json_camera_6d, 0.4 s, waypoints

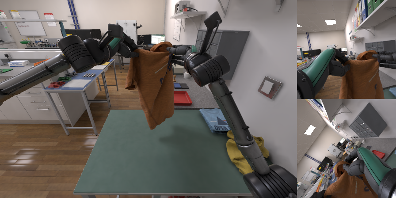R 81 -189 456, -70 -37 61, 71 -37 60, 0, tips 16 45 122, 21 59 126, 5 57 125, -12 52 122, -27 55 109. L -47 -168 450, 58 18 79, 11 95 -30, 0, tips 18 -46 121, 22 -60 126, 4 -58 125, -12 -53 121, -28 -55 109. Base. Head 0 30. Camera 1447, 0 -85 -52
{"right": {"position": [0.081, -0.189, 0.456], "rotation": [-0.004, -0.853, -0.522, 0.709, -0.371, 0.600], "gripper": 0.000, "thumb": [0.016, 0.045, 0.122], "index": [0.021, 0.059, 0.126], "middle": [0.005, 0.057, 0.125], "ring": [-0.012, 0.052, 0.122], "little": [-0.027, 0.055, 0.109]}, "left": {"position": [-0.047, -0.168, 0.450], "rotation": [0.806, -0.258, -0.533, 0.108, 0.949, -0.296], "gripper": 0.000, "thumb": [0.018, -0.046, 0.121], "index": [0.022, -0.060, 0.126], "middle": [0.004, -0.058, 0.125], "ring": [-0.012, -0.053, 0.121], "little": [-0.028, -0.055, 0.109]}, "base": [0.000, 0.000, 0.000], "head": [0.000, 0.525]}

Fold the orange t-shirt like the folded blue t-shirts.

{"right": {"position": [0.085, -0.189, 0.456], "rotation": [-0.005, -0.853, -0.522, 0.709, -0.371, 0.600], "gripper": 0.000, "thumb": [0.018, 0.061, 0.114], "index": [0.020, 0.044, 0.120], "middle": [0.004, 0.052, 0.123], "ring": [-0.012, 0.053, 0.121], "little": [-0.027, 0.055, 0.109]}, "left": {"position": [-0.052, -0.198, 0.440], "rotation": [0.872, 0.002, -0.490, -0.124, 0.968, -0.217], "gripper": 0.000, "thumb": [0.018, -0.061, 0.114], "index": [0.021, -0.045, 0.120], "middle": [0.005, -0.052, 0.122], "ring": [-0.012, -0.053, 0.121], "little": [-0.028, -0.055, 0.109]}, "base": [0.000, 0.000, 0.000], "head": [0.000, 0.525]}
